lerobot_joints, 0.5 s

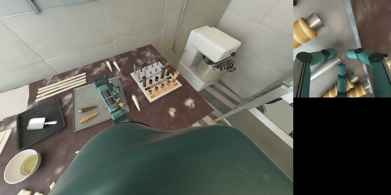R joints -4 28 89 1 -83 142, 585 -17 805, 3 -37 -93, -82 -54 19, 32, tips 0 -26 152, 18 11 150, -23 13 152. Torso joints 594. Base. Camera 89 -32 1472, 44 -24 -86, -48 -88 0
{"j1.pos": -4.1, "j2.pos": 28.1, "j3.pos": 89.1, "j4.pos": 1.1, "j5.pos": -83.3, "j6.pos": 142.4, "grip.pos": 22, "thumb_x.pos": 0.0, "thumb_y.pos": -26.0, "thumb_z.pos": 151.6, "index_x.pos": 18.4, "index_y.pos": 10.6, "index_z.pos": 150.3, "middle_x.pos": -22.6, "middle_y.pos": 13.0, "middle_z.pos": 152.1, "t1.pos": 593.7, "forward.pos": 0.0, "left.pos": 0.0, "turn_left.pos": 0.0}

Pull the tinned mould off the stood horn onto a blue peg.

{"j1.pos": -4.1, "j2.pos": 28.1, "j3.pos": 89.1, "j4.pos": 1.1, "j5.pos": -83.4, "j6.pos": 142.4, "grip.pos": 23, "thumb_x.pos": 0.0, "thumb_y.pos": -24.7, "thumb_z.pos": 152.5, "index_x.pos": 22.7, "index_y.pos": 13.0, "index_z.pos": 151.9, "middle_x.pos": -21.0, "middle_y.pos": 12.3, "middle_z.pos": 152.1, "t1.pos": 593.6, "forward.pos": -0.1, "left.pos": 0.0, "turn_left.pos": 0.0}
